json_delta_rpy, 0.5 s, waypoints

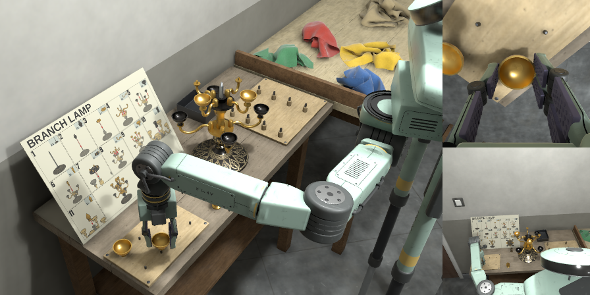R 711 308 55, 0 0 -100, -92 -40 0, 42. Base. Camera 405 1016 981, 17 -75 -64, -97 -24 2

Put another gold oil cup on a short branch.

{"arm": {"position": {"x": 0.9, "y": -95.5, "z": 145.4}, "rotation": {"roll": 0.4, "pitch": 0.4, "yaw": 0.0}, "grip": 0.27}, "base": {"forward": 0.0, "left": 0.1, "turn_left": 0.0}}
